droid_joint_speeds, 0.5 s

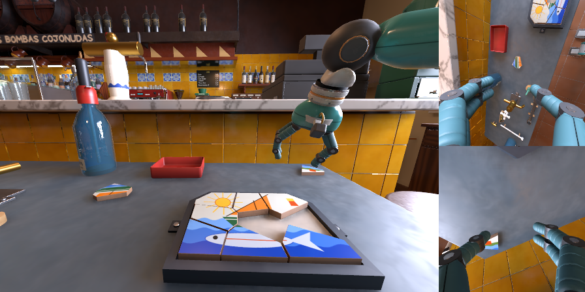R joints 87 68 -57 115 64 -80 -1, 561 -191 78, 43 5 -90, 32 92 20, 72, tips 0 -45 145, 12 43 147, -12 44 147. L joints 126 94 -50 132 -69 103 -103, 381 245 334, 44 2 -90, -90 -9 -44, 61, tips 0 40 146, 12 -38 146, -12 -38 147. Torso joints 404. Base. Camera 192 2 185, 98 2 -21, 2 -100 0

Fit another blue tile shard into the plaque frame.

[0.13, -0.17, -0.03, -1.10, 0.44, -0.15, -0.78, 0.43, 0.000, 0.000, 0.000, 0.000, 0.000, 0.000, 0.000, 0.000, 0.000, 0.00, 0.00, 0.00, 0.00, 0.00, 0.00, 0.00, 0.51, 0.000, 0.000, 0.000, 0.000, 0.000, 0.000, 0.000, 0.000, 0.000, 0.000, 0.000, 0.000, 0.000]
